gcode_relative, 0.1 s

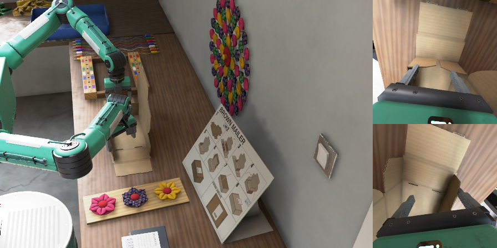R 557 -125 862, 0 15 -99, -88 -47 -7, 110. L 576 122 884, 0 -5 -100, 100 -1 0, 82. Base. Camera 477 -1476 1963, 20 77 -60, 97 -23 3

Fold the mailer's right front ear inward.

T1 G91 G1 X7.1 Y5.6 Z0.3 A0.8 B-0.8 C3.6 S110.0
T2 G91 G1 X0.0 Y0.0 Z0.0 A0.0 B0.0 C0.0 S83.2
